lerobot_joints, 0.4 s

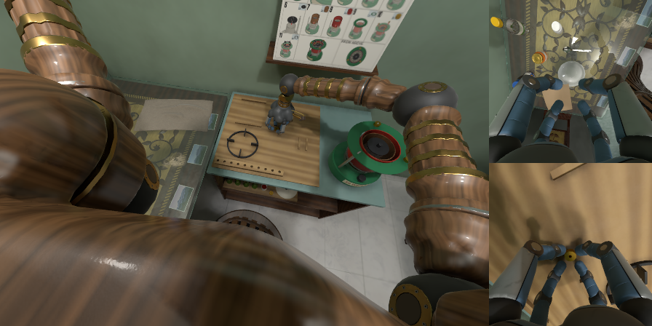R joints 9 84 -114 77 89 -66 -53, 698 66 797, 0 0 -100, -54 84 0, 32, tips 0 -26 179, 26 0 178, 0 26 179, -26 0 178. L joints 42 110 78 116 -112 -91 -2, -8 732 1211, 0 1 -100, 93 -37 0, 50, tips 0 35 179, 35 0 178, 0 -34 179, -35 0 179. Torso joints 333. Base. Camera 92 26 1555, 39 15 -91, 37 -93 0
{"right_j1.pos": 9.2, "right_j2.pos": 84.5, "right_j3.pos": -113.5, "right_j4.pos": 77.5, "right_j5.pos": 89.3, "right_j6.pos": -65.8, "right_j7.pos": -53.3, "right_grip.pos": 17, "right_thumb_x.pos": 0.0, "right_thumb_y.pos": -26.3, "right_thumb_z.pos": 178.8, "right_index_x.pos": 25.6, "right_index_y.pos": 0.1, "right_index_z.pos": 178.2, "right_middle_x.pos": 0.1, "right_middle_y.pos": 25.6, "right_middle_z.pos": 178.6, "right_ring_x.pos": -25.7, "right_ring_y.pos": -0.4, "right_ring_z.pos": 178.4, "left_j1.pos": 42.2, "left_j2.pos": 109.7, "left_j3.pos": 78.3, "left_j4.pos": 115.8, "left_j5.pos": -112.2, "left_j6.pos": -91.4, "left_j7.pos": -2.3, "left_grip.pos": 26, "left_thumb_x.pos": 0.0, "left_thumb_y.pos": 35.2, "left_thumb_z.pos": 178.7, "left_index_x.pos": 34.6, "left_index_y.pos": 0.0, "left_index_z.pos": 178.5, "left_middle_x.pos": 0.3, "left_middle_y.pos": -34.4, "left_middle_z.pos": 178.9, "left_ring_x.pos": -35.0, "left_ring_y.pos": 0.1, "left_ring_z.pos": 178.6, "t1.pos": 332.8, "forward.pos": 0.0, "left.pos": 0.0, "turn_left.pos": 0.0}

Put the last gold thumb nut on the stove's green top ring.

{"right_j1.pos": 9.0, "right_j2.pos": 83.6, "right_j3.pos": -113.7, "right_j4.pos": 77.0, "right_j5.pos": 88.6, "right_j6.pos": -65.4, "right_j7.pos": -53.3, "right_grip.pos": 20, "right_thumb_x.pos": 0.0, "right_thumb_y.pos": -29.5, "right_thumb_z.pos": 178.8, "right_index_x.pos": 30.1, "right_index_y.pos": 0.1, "right_index_z.pos": 178.4, "right_middle_x.pos": 0.1, "right_middle_y.pos": 30.2, "right_middle_z.pos": 178.8, "right_ring_x.pos": -30.2, "right_ring_y.pos": -0.4, "right_ring_z.pos": 178.5, "left_j1.pos": 42.2, "left_j2.pos": 109.7, "left_j3.pos": 78.3, "left_j4.pos": 115.9, "left_j5.pos": -112.3, "left_j6.pos": -91.4, "left_j7.pos": -2.3, "left_grip.pos": 26, "left_thumb_x.pos": 0.0, "left_thumb_y.pos": 35.2, "left_thumb_z.pos": 178.7, "left_index_x.pos": 34.9, "left_index_y.pos": 0.0, "left_index_z.pos": 178.6, "left_middle_x.pos": 0.3, "left_middle_y.pos": -34.6, "left_middle_z.pos": 179.0, "left_ring_x.pos": -34.4, "left_ring_y.pos": 0.6, "left_ring_z.pos": 179.1, "t1.pos": 332.8, "forward.pos": 0.0, "left.pos": 0.0, "turn_left.pos": 0.0}
